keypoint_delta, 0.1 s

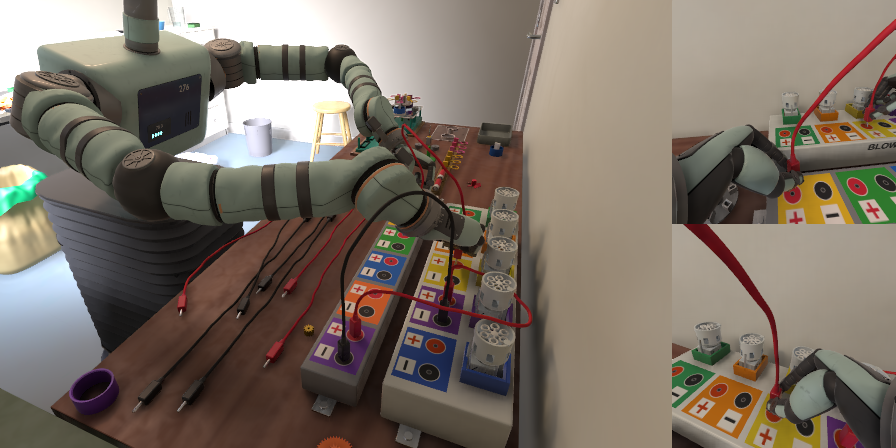R 184 341 499, 26 81 53, 90 1 -44, 2, tips 13 28 105, 13 48 106, 5 38 53. L 160 358 706, -8 75 -66, -99 0 12, 1, tips 17 -29 104, 13 -48 105, 6 -38 52. Base. Camera 437, -1 51 86, 100 1 0

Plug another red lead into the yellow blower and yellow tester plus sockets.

R499504499504500498496500502t502511497i502489496m500500500 L500499500505500500496500501t498491497i501508497m500500500 B500500500
